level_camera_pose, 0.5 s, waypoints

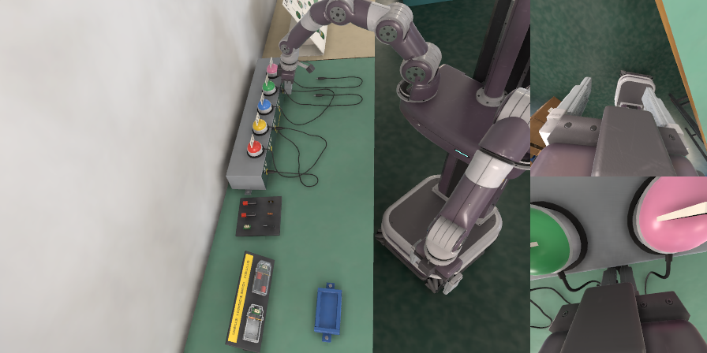R -117 1054 1223, -18 98 3, 17 0 99, 11. L 233 995 371, 0 100 0, -57 0 82, 94. Base. Camera 1097, -16 79 59, 98 20 0
R471763556482598503517500599011 L558749343500600500443500582094 B500500500

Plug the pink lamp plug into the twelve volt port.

R472762555482598503517500599028
